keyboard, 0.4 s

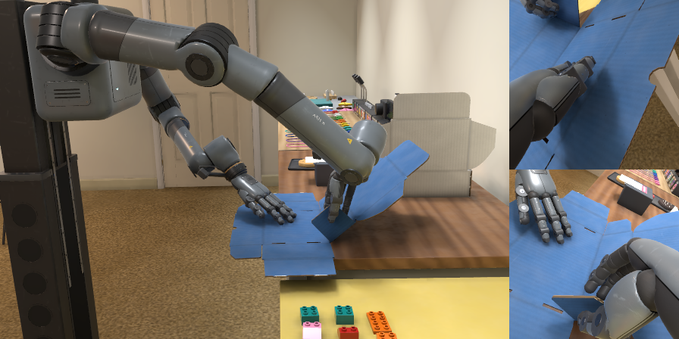R 160 392 1114, -23 97 3, 10 -1 100, 23, tips 17 28 123, 25 67 124, 6 69 124, -14 67 121. L -15 485 1311, 7 100 -3, -80 8 59, 28, tips 58 -103 74, 33 -142 97, 6 -153 101, -22 -145 97. Base. Camera 1247, -1 25 97, 100 4 0

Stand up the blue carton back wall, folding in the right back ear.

R> d1 f5 x5 thumb 0 4 -1 index 0 -3 0 middle 0 -4 0 ring 1 -3 0 L> x15
